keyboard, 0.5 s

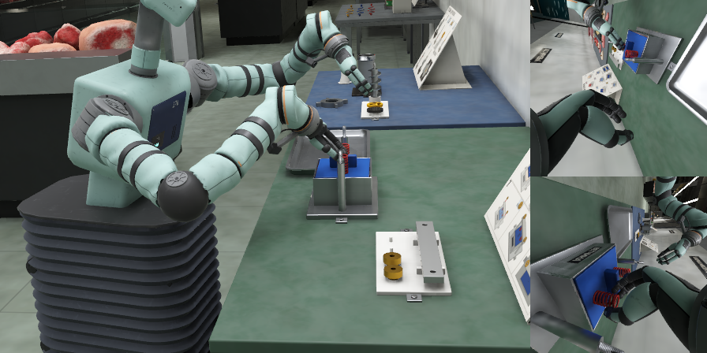R 134 445 1453, 65 75 -8, 15 -2 99, 24, tips 13 22 104, 20 58 105, 6 59 105. L 229 359 1738, 62 79 1, -3 0 100, 22, tips 13 -22 105, 20 -56 105, 6 -57 106. Base. Camera 558, -2 31 95, 100 6 0

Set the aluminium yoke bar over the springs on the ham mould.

R> z9 thumb 0 -3 0 index 0 1 0 middle 0 1 0
